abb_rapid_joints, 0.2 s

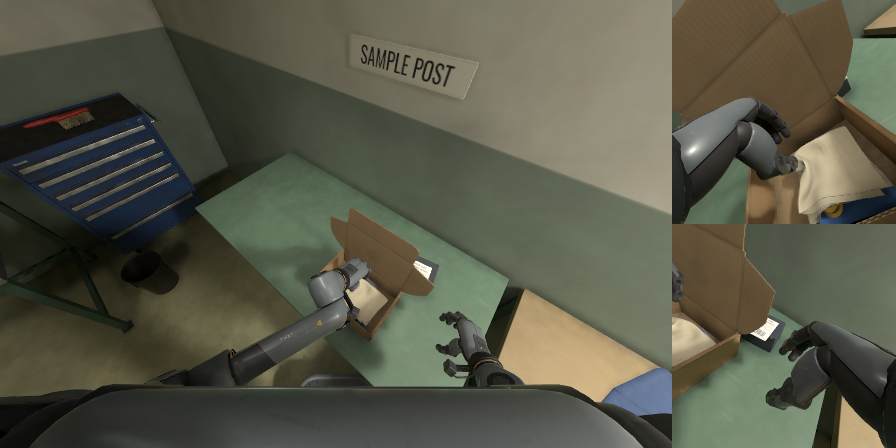R joints -45 70 -34 120 -57 -38 141, 269 -300 156, 23 21 -95, 88 -45 11, 59, tips 17 9 124, 27 85 125, 6 85 125, -16 85 121. L joints 5 18 -59 98 -8 -41 30, 431 -75 139, 13 -12 -98, -75 64 -18, 30, tips 17 -24 123, 26 -70 124, 6 -70 124, -15 -70 121. Torso joints 887. Base. Head 0 52. Camera 125 0 835, 61 0 -79, 0 -100 0
T_ROB_R: MoveAbsJ [-45.4,70.0,-34.0,119.9,-57.1,-38.5,141.4], vmax, fine, tool0;
T_ROB_R: g_MoveTo 59.4;
T_ROB_R: Set_thumb [16.6,8.7,123.5];
T_ROB_R: Set_index [27.0,84.6,125.2];
T_ROB_R: Set_middle [5.6,84.6,124.8];
T_ROB_R: Set_ring [-16.0,84.6,121.2];
T_ROB_L: MoveAbsJ [5.2,18.4,-59.0,97.8,-7.9,-40.8,30.4], vmax, fine, tool0;
T_ROB_L: g_MoveTo 30.3;
T_ROB_L: Set_thumb [17.0,-23.5,123.4];
T_ROB_L: Set_index [25.7,-70.2,124.2];
T_ROB_L: Set_middle [5.6,-70.4,124.2];
T_ROB_L: Set_ring [-14.6,-70.0,121.2];
Set_torso [887.4];
Set_base [0.0,0.0,0.0];
Set_head [0.0,52.1];

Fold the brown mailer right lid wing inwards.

T_ROB_R: MoveAbsJ [-46.5,68.6,-29.3,116.9,-60.2,-31.4,152.6], vmax, fine, tool0;
T_ROB_R: g_MoveTo 59.7;
T_ROB_R: Set_thumb [16.7,8.5,123.5];
T_ROB_R: Set_index [27.0,84.8,125.2];
T_ROB_R: Set_middle [5.6,84.9,124.8];
T_ROB_R: Set_ring [-16.0,84.7,121.2];
T_ROB_L: g_MoveTo 30.2;
T_ROB_L: Set_thumb [17.0,-23.6,123.4];
T_ROB_L: Set_index [25.5,-70.7,124.3];
T_ROB_L: Set_middle [5.6,-70.3,124.2];
T_ROB_L: Set_ring [-14.8,-70.1,120.5];
